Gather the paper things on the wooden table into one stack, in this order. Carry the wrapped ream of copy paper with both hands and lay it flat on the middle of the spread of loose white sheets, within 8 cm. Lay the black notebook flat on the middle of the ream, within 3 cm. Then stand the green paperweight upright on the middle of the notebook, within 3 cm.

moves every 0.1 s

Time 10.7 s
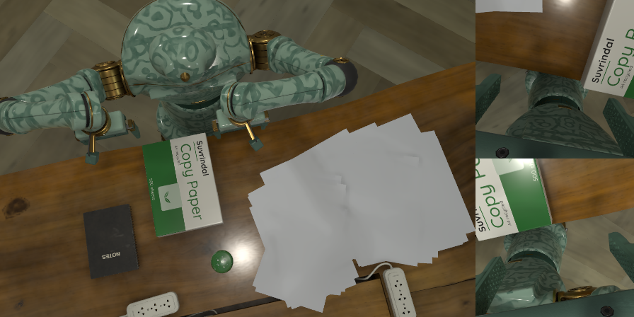C577 R420747319501600499402500479110e358728328 L502750326500600500402500480110e563725352

R500500501500500500460 L500499501500500500460
R500503499500500498460 L499502500500498500460
R501508496501500496460 L498506498499495500465
R501518492502500491460 L496513495498489500500
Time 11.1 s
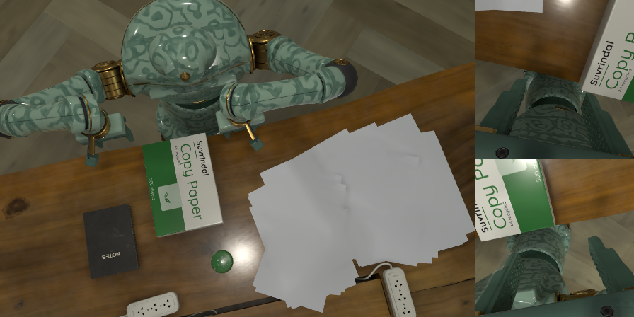C577 R420750318505600500402505479055e357731327 L502752326500600499403499475060e563726352

R502529487503500486460 L495519492498483501500
R502539482504500481460 L492525489497477501500
R503545478505500478500 L491530487497472501500
R503548477505501476500 L490533487496470501500
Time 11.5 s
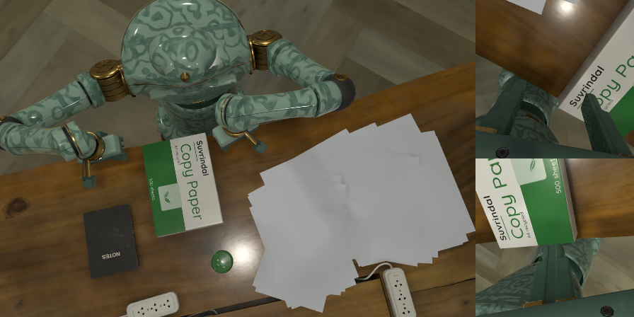C577 R421766310532595506407532480000e347750324 L499763321500600495418497443060e563732345

R503548477505501476500 L491533487496469502500
R502547477505500475500 L491532487496469502500
R502548476505500475500 L491533486496469501500
R501544477505501477500 L491533486496469501500
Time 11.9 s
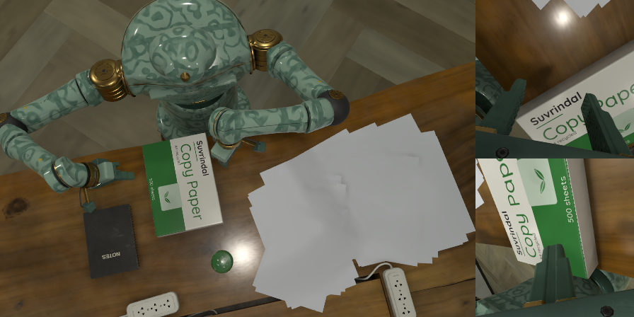C577 R423786300562577513424563484000e336768333 L495777315501599490450492413060e562741338

R501538480504501480500 L491533487496470501500e491524483
R501530484503501484500 L492533487495470501500e491527483
R500521489502501489500 L492533486495470501500
R500511494500501493500e499507503 L492531487496471501500
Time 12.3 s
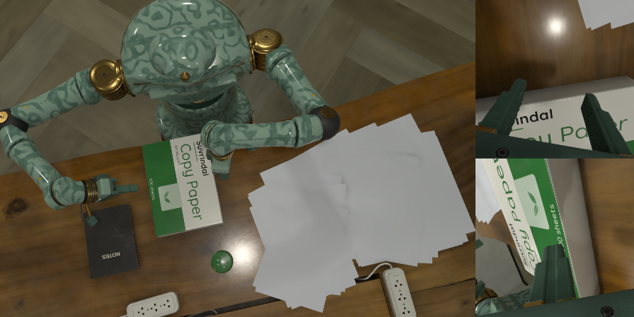C577 R423797294576563516439578488000e333774338 L491791308506599485492486401060e558752331

R500504498e499505502 L493527489497475501500
Re500502500 L495521492497481501500
L497513495497487501500
L498507498498493501500
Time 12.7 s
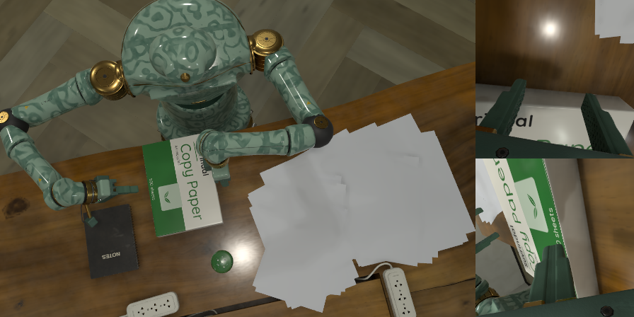C577 R423798293577561515440579488000e333775339 L489799305508598484517482403060e555758328

L499502500500497500500
hold
L500499501
hold
R500500501
hold
L500499501
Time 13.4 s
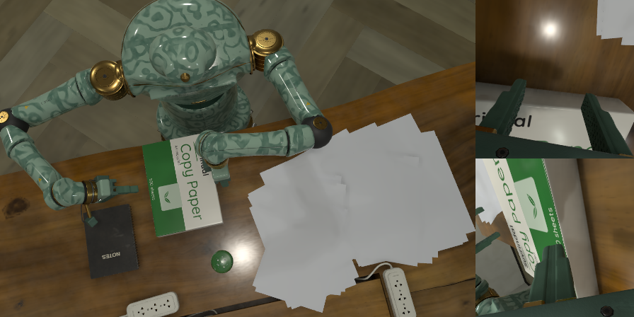C577 R423798293577562515440579488000e333775339 L489800305509598484519483403060e554759328

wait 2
R501504501 L499505501
R502511501e502510498 L498511501
R503520502500499500500e502517498 L497520500
R504526502e503521498 L496525500
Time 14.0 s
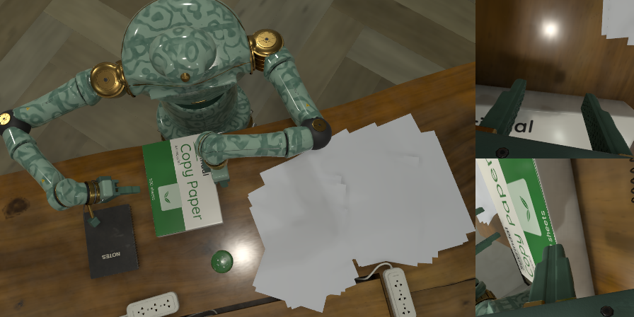C577 R423803293577562515440579488000e333779339 L489804305509598484519483403060e554762327

R505526502500500500500e502518500 L495526500
R505523502e502513500 L494523500
R505516502 L495516500
R504509502 L496509500
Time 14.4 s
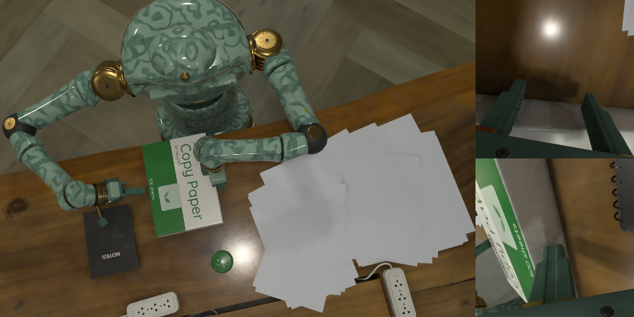C577 R425812294577562516440579488000e334785338 L487813305509598484519483403060e552768325

R502503501
L499500501
hold
hold
R504500502 L496499500
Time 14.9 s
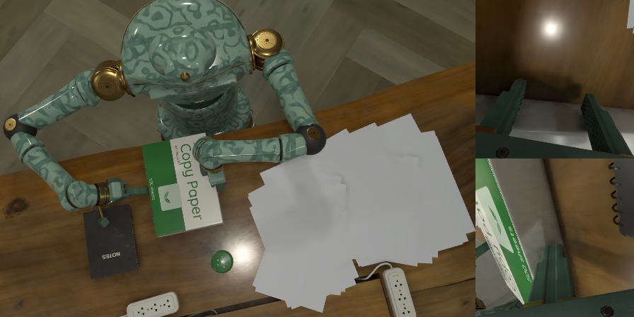C577 R426813294577562515440579488000e334785338 L486815305509598484519483403060e552769325

R507499502 L493499499
R508499502 L492499499
R506499502 L492500499
hold
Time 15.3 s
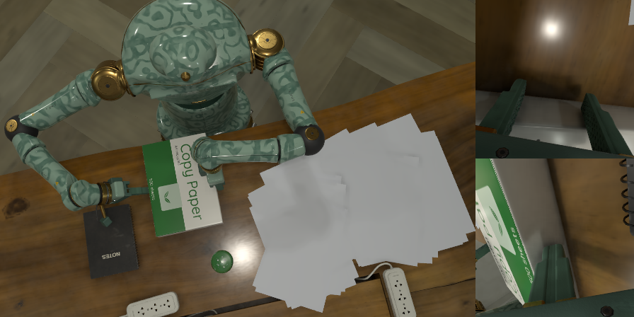C577 R428813294577562515439578488000e335785337 L485815305509598484519483403060e550768325

R507500502
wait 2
L491500498
hold
R507499503 L491499498
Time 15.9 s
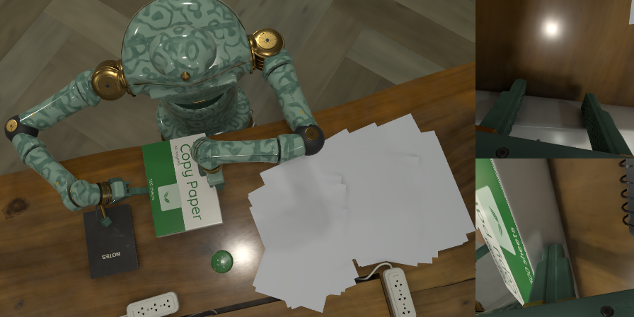C577 R428813294576563515438578488000e335786337 L485815304509598485519483403060e550769325

R508498503 L491498499
R508494503 L492494499
R508489503 L492489499
R509482504 L492482499
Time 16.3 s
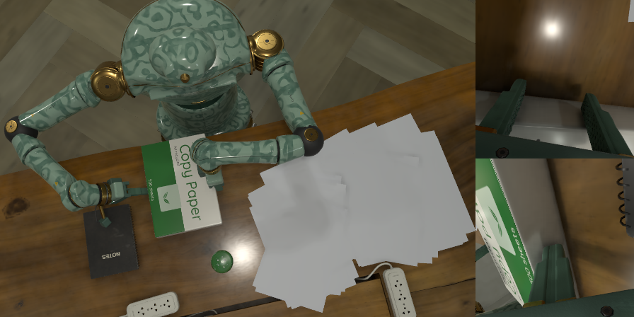C577 R427813294576564515437577488000e335785337 L484814304509598485519484403060e550768324

R509475505 L493476501
R510473505 L493474500498501501500
R510475504 L493475500
R509480504 L493479500
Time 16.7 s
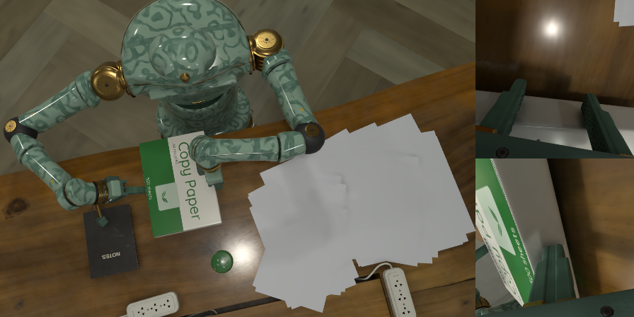C577 R427804294575564515437577488000e335784336 L484806304509598485519484403060e550762325

R509485505 L492484500
R509489504 L493489500
hold
hold
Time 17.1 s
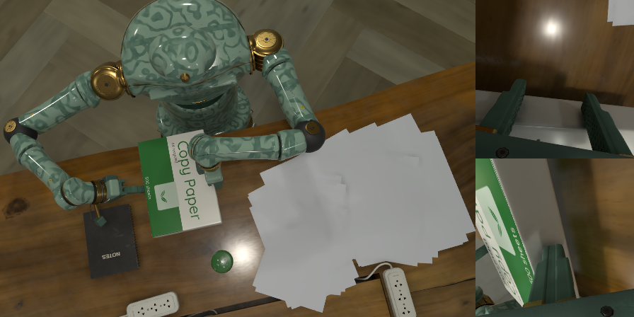C577 R427802294575564515437577488000e336784335 L484804304509598485519484403060e550760325

hold
R510495505
R512495505 L494494500
R515494505 L497494499
R520494505 L500495498
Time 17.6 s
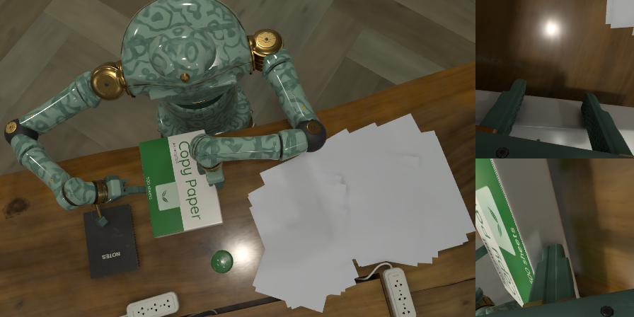C577 R429802294575564515437577488000e336784334 L485803304509598485519484403060e550760326

R525494505500501496500 L506495497499502500500
R531494505 L512494496499503500500
R538494504500502496500 L519494495498503501500
R543494504500502496500 L524494494498503501500e522502511
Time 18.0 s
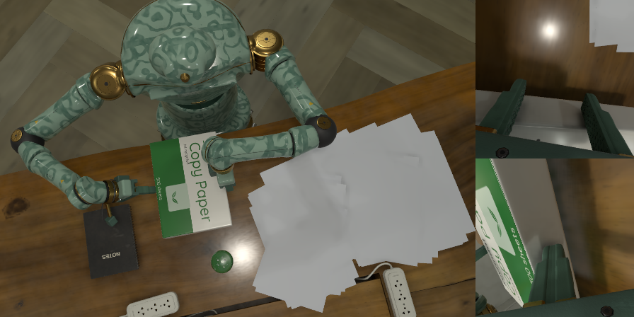C577 R436802293575565513436576490000e340787329 L493804302509598485517483403060e558760329

R549494504500502496500 L530495493499504500500
R552493503500503495500 L533494492499505500500
R554494503500503495500 L535494492499504500500
R555493503499503495500 L536494492499504500500
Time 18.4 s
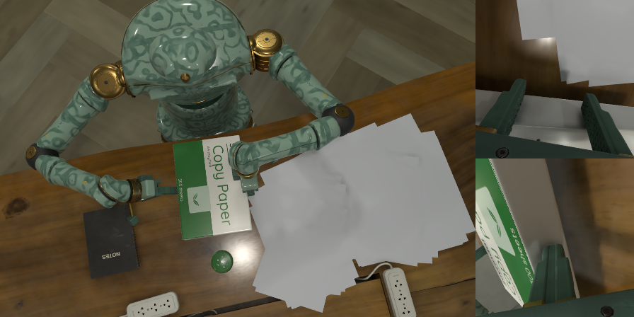C577 R455802293576565509435576494000e350791318 L512804298507598484511483402060e571761337

R556493502499503495500 L536494492499504500500
R556493502499503495500 L536494492500504500500
R556493502499503495500 L536494493500504500500
R555492502498503495500 L536494493499504500500
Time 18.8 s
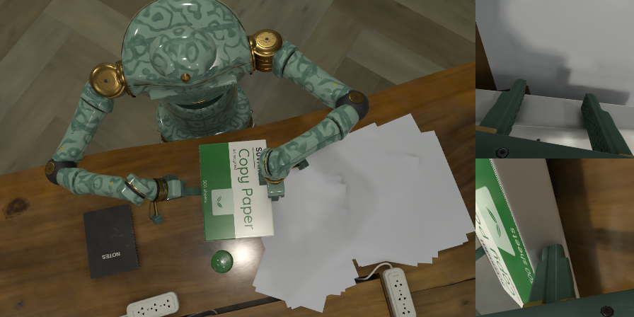C577 R473803292576565505435576497000e365794308 L531804294506598484506483402060e581762348

R556492502498503495500 L537494493499504499500
R556492502499503495500 L536494493499504499500
R554492502499503495500 L535494494500504500500
R555491502498503495500 L535494493500504500500
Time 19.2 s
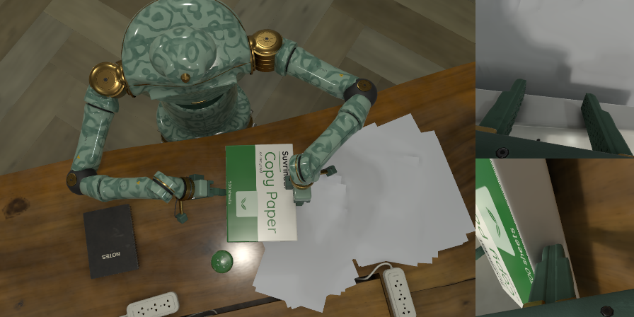C577 R492803291576565501435576501000e382794300 L550804290505598483500483401060e588762357

R555491501498503495500 L536493493499504500500
R555491500498503495500 L536494493499504499500
R554491500498503495500 L535493494499504499500
R553490501498503495500 L534493494500504500500
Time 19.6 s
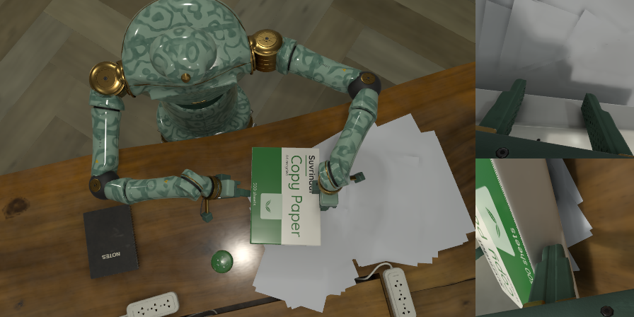C577 R511803290576565497435576504000e399792296 L569804287505598483495483402061e591763363

R554489501498504495500 L534493494500504500500
R553490500498504495500 L534494493499504500500
R553489500498503494500 L534494493499504500500
R553490500498503494500 L534493493499504500500
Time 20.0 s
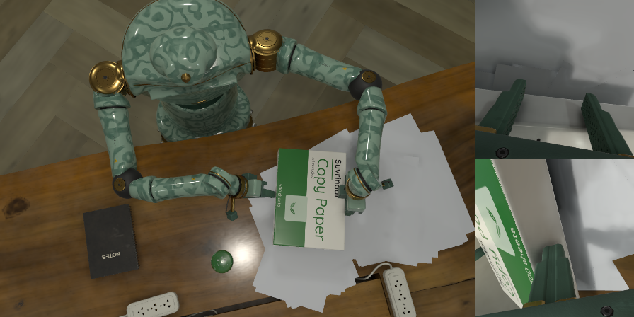C577 R530803289576565493435576508000e418790297 L588804283503598483490483402061e592763364

R552490500498503495500 L532493493499505500500
R550489500498504495500 L530492494499504500500
R546489500498504495500 L526492494499504500500
R541489500497503495500 L522492494499504500500
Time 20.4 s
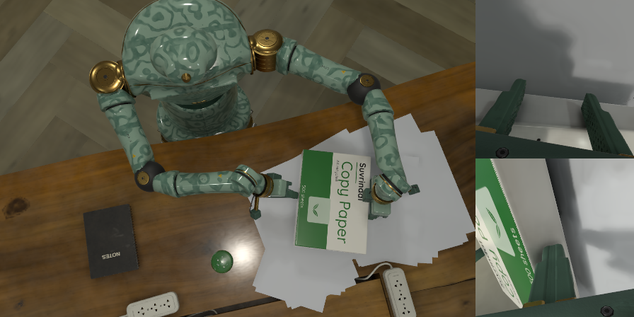C577 R548804289575565489436576511000e435786302 L604804280503598482486483402061e590762361

R536488500497502495500 L516492495499504500500
R530489500498502495500 L511492496499504500500
R523489501 L504492497
R517489501 L499493498
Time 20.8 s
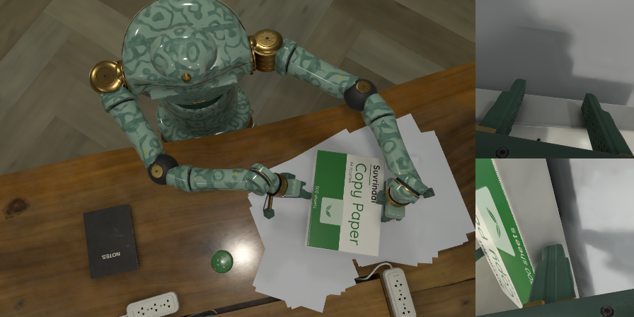C577 R556804288575565488436576512000e445784306 L613804278503598482484483403061e588762356

R513489501498501495500 L494493499
R510489501 L491492500
L489492500
hold
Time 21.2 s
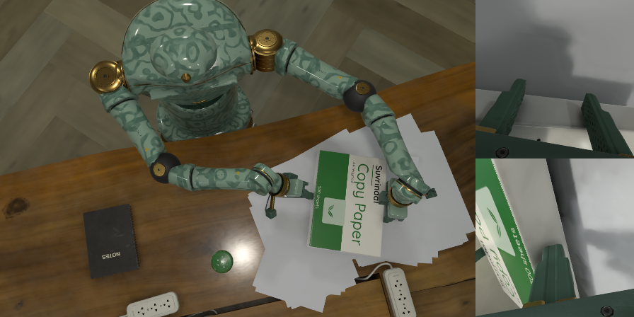C577 R558803288575565487436576512000e446783307 L614804278503598482484483403061e587762355

L488492500500502501500
hold
L488492501
L488493501
R507493501 L488496501
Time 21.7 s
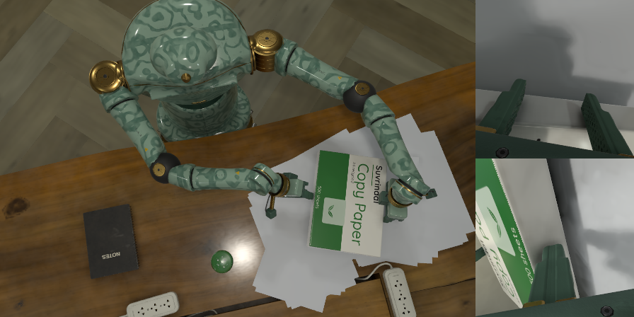C577 R558803288575565487436576512000e446783307 L614804278503598482484483403061e587762355

R507497501 L488500500
R507503501 L488504500
R507505502 L488507500
R507506502 L488508501
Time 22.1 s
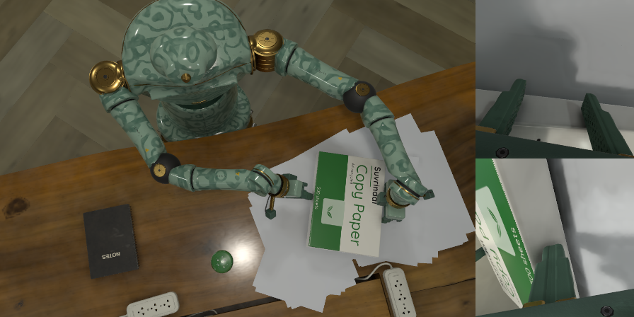C577 R558808288575565487436576512000e446786308 L614809278503598482484483403061e588764356

R507505502e504513505 L488507501
R507503501 L487504500
R506501502 L488503500
R506498502 L488501500
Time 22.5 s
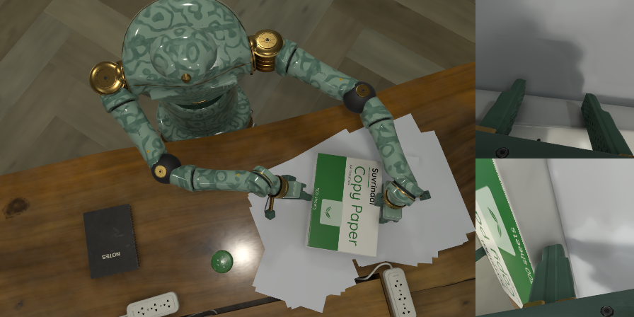C577 R558812288575565487436576512000e446790308 L614813278503598482484483403061e588766356

R506499502 L489500501
R504500501 L492501499500502501500
R501500501 L495501499
R497501502 L500501498
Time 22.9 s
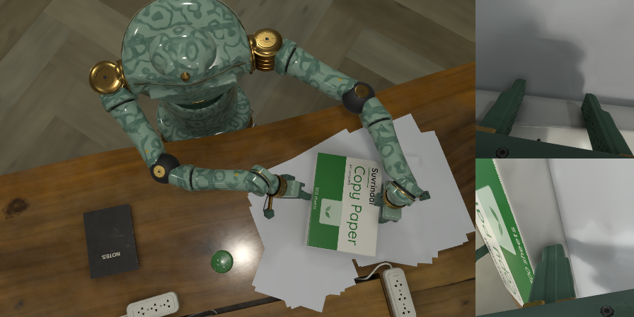C577 R557812289577562486439578511000e445791308 L614814278502598482483483403061e588767356

R493501503 L505500498
R493499502 L505499499
R496498501
hold
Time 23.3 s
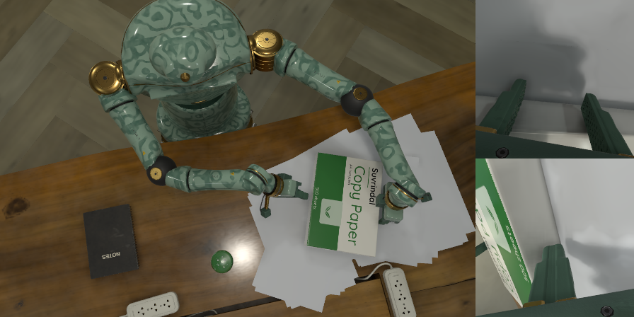C577 R555813289577562486439579511000e442792307 L615814277502598482482483403060e587767354

hold
hold
hold
R500497501
hold
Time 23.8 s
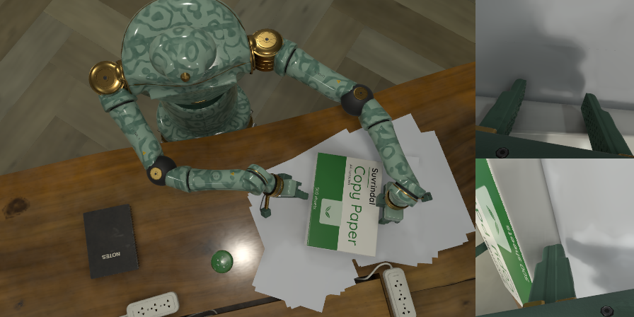C577 R555812289577562486439579511000e442792307 L615814277502598482482483403060e587767354

hold
hold
R499495501 L499495501
R499488501e498480500 L499487501499500500500e497490501
R499479501499500500500e497464503 L499477502e493480500
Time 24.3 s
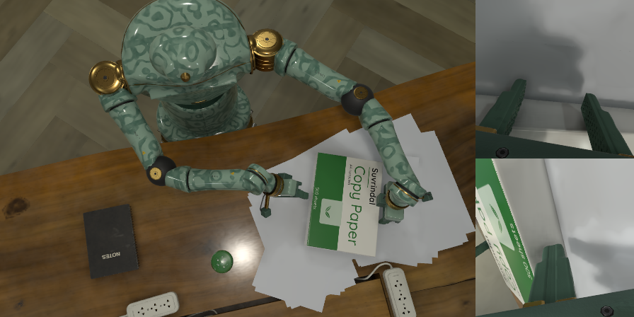C577 R555811289577562486439579511000e442789307 L615813277502598482482483403060e587765354

R499471502e498457506 L499470502e488473497
R499472502e499461507 L499472502e486474495
R499476500e499466508 L500476500500500499500e486477494
R499478500e500470509 L500478500e483478492
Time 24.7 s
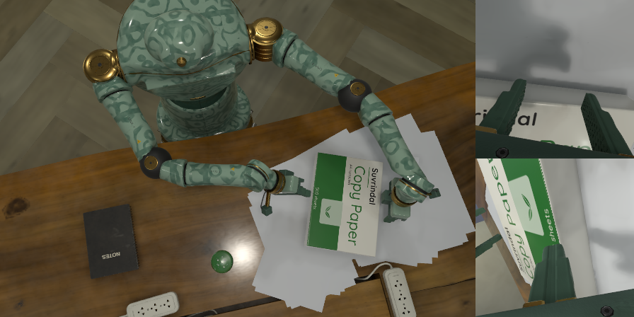C577 R555800290577562486439579510000e442773309 L615801278502598481482482403060e581755353

R500479501e501471511 L500478500e477479486
R500480500e502471511 L500474502e478477489
R500484499e502475511 L499475503499500500500e484479495
R499493499501500500500e502482509 L500483503e484485494
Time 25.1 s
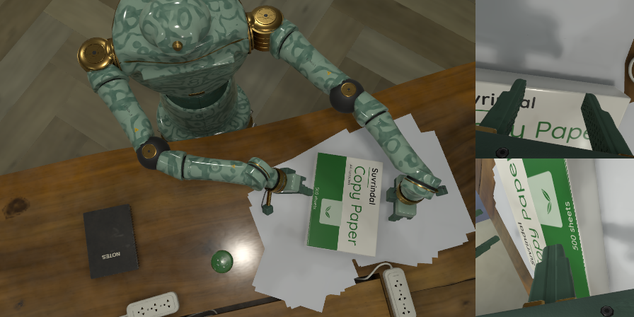C577 R555792289578562486439579510000e442761314 L615791278502598480482481404060e573746349

Re501491506 L500494501499500500500e489494495
Le496499499
hold
hold
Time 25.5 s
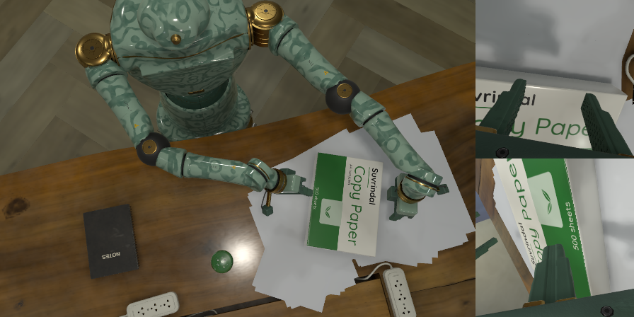C577 R555792289577562486439579511000e443759315 L615791278502598480482480404060e571744347

R494498498500501500500
R487500495500503501500
R476502489501506501500 L499499500
R467503485501508501500
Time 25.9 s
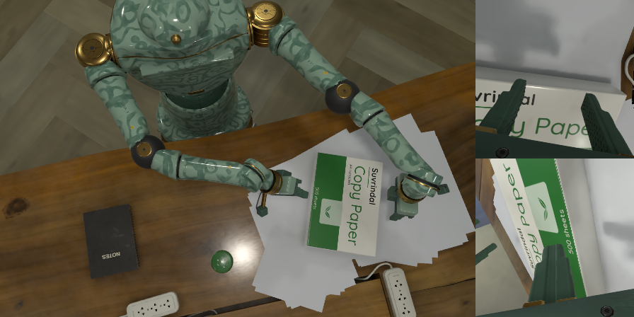C577 R552792288577562484439578513000e438759312 L615790278502598480482480404060e570744347

R457504481502509502500
R451505479502510502500
R448506477502511502500
R448506477502512503500
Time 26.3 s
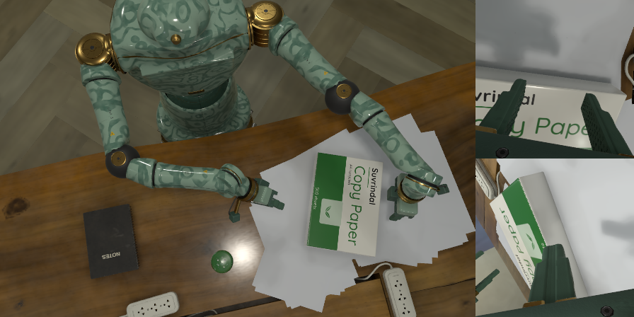C577 R531795278572564474440576525000e420758306 L615790278502598480482480404060e570744347

R448506477503512503500
R448505477503512503500
R448505477502512503500
R448505477502512503500
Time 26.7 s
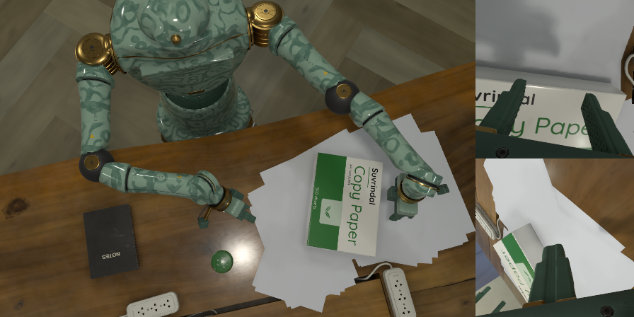C577 R509797268564568464443573537000e404756304 L615790278502598480482480404060e570744347

R448505477502511502500
R448505477502512502500
R449504478502512503500
R449502478503512503500
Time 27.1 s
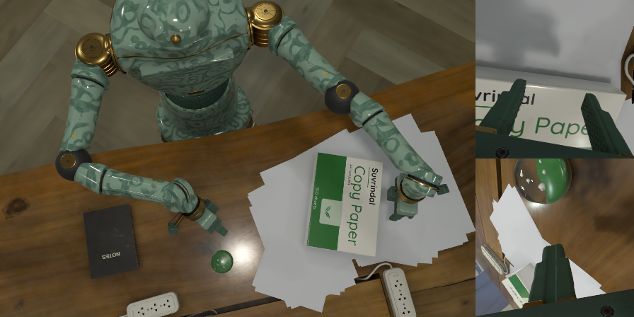C577 R488799259555571456448570549000e389756305 L615790278502598480482480404060e570744347

R448502478502511502500
R448504478502511502500
R449507478502511503500
R449508478502512503500
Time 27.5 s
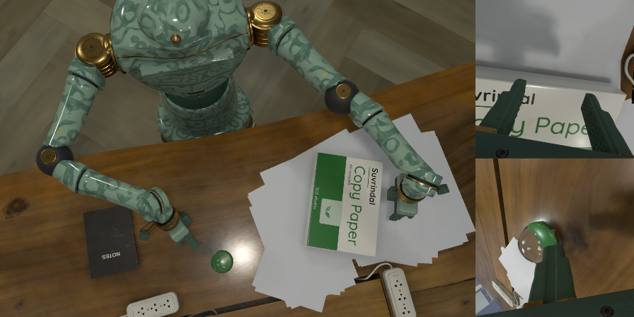C577 R467801250546574451455567559000e376755308 L615790278502598480482480404060e570744347

R448508478502512503500
R449508479502512502500
R448507479502512502500
R447506478502512503500 L500499501
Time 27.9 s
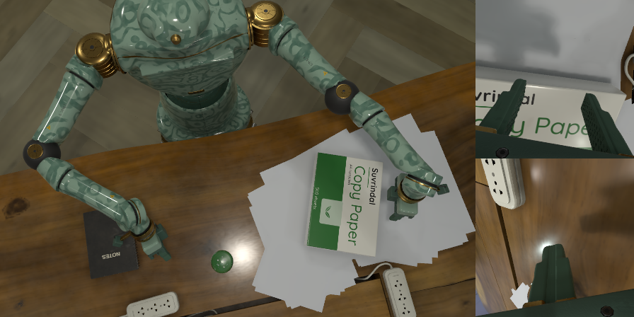C577 R445805240534577446464564568000e367756312 L615790278502598480482480404060e570744347

R447505478502511503500
R449505479502511502500
R448505479502512502500
R448505479502512503500
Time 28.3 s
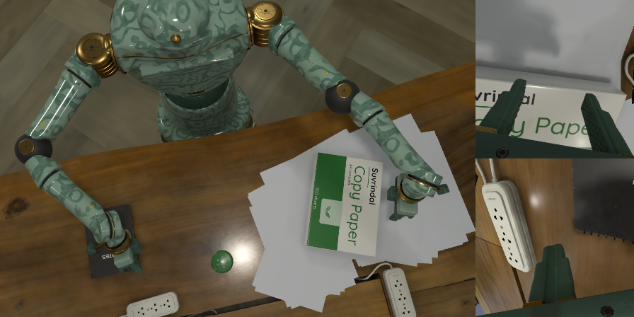C577 R423807231523580444474560575000e362756315 L615790278502598480482480404060e570744347

R453504481502511503500
R461503485501509502500
R472502489501506501500
R481501493501504501500
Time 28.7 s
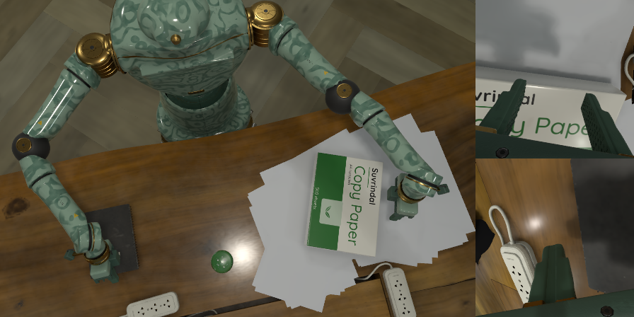C577 R406809224513582444482558580000e360756316 L615790278502598480482480404060e570744347

R491500496500502501500
R497499499
hold
hold
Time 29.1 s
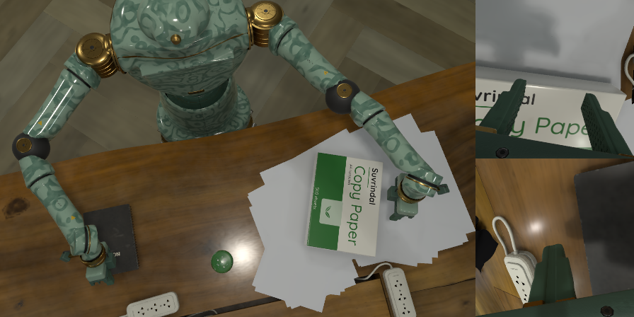C577 R404810223512582444483557580000e360756316 L615790278502598480482480404060e570744347

R500502501
R500507500
R501511500
R501512500
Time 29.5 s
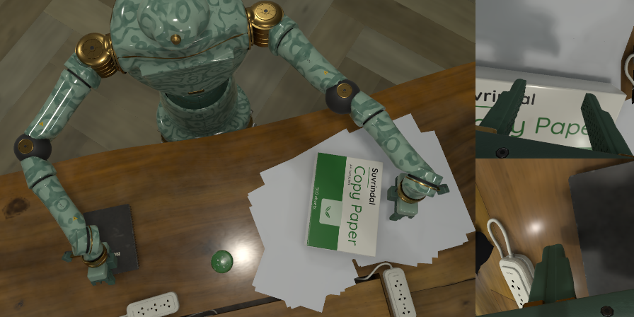C577 R404813223512582444483557580000e361758315 L615790278502598480482480404060e570744347

R501509501
R500505501
R500502501
R500501501
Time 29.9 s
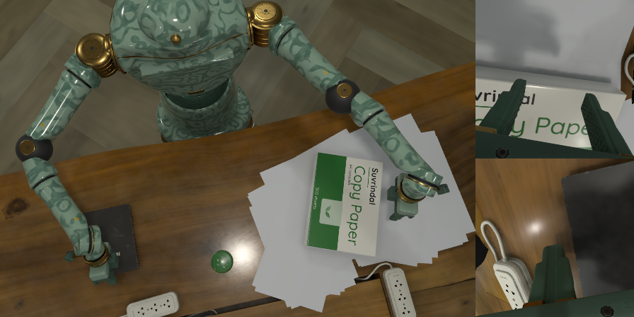C577 R404815223512582444483558580000e361759315 L615790278502598480482480404060e570744347

R500501500
R500502500
R500501502
R499501504
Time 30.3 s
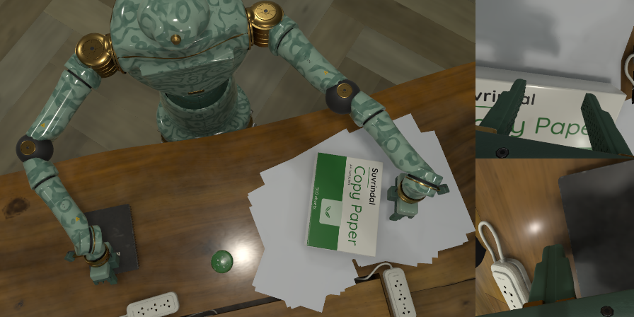C577 R404816223512582444483557580000e361760315 L615790278502598480482480404060e571744347

R498501507
R498501512
R496501518
R494502525
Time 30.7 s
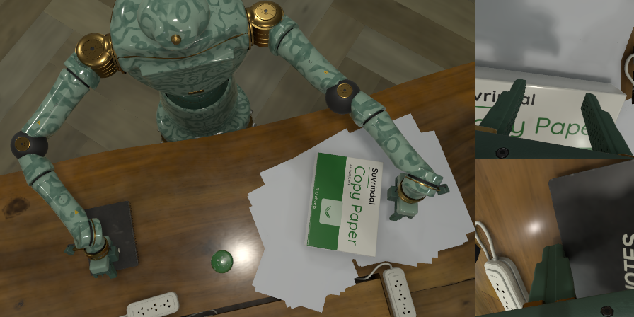C577 R403817229512581443483558580000e357759318 L615790278502598480482480404060e571744347

R493502530
R492501534
R492501536
R492501537
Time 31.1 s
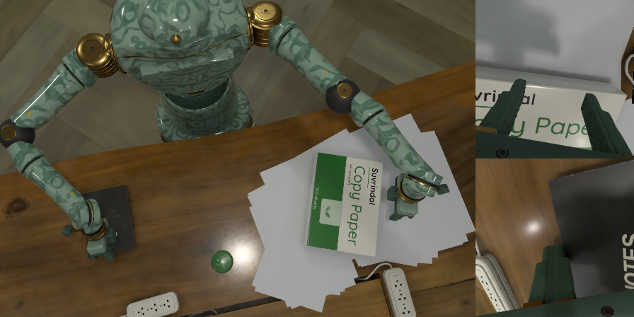C577 R400817243512581443483558579000e347759326 L615790278502598480482480404060e571744347

R492502538
R492501537501500500500
R492501538
R492501538
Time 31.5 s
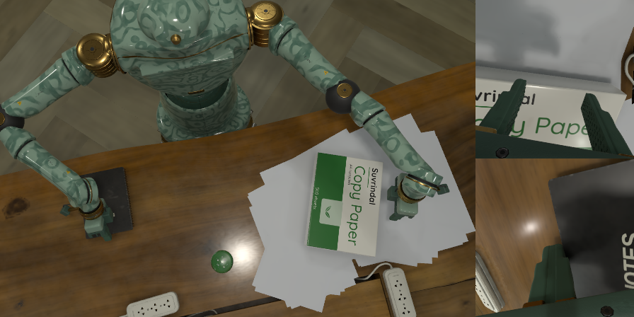C577 R397816258512581443483558580000e339758335 L615790278502598480482480404060e571744347

R492502538
R492502537
R492501538
R492501538
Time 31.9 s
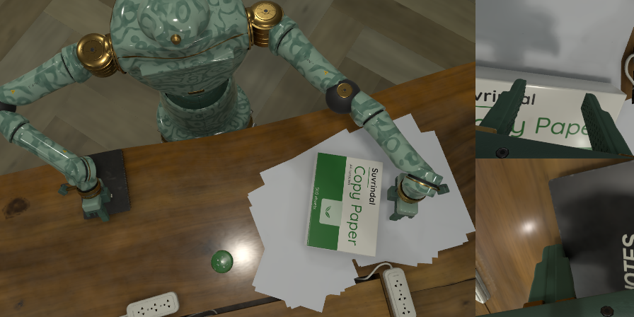C577 R394817273512581443483558580000e332757346 L615790278502598480482480404060e571744347

R492501535
R493502530
R495501524
R496502518501500500500
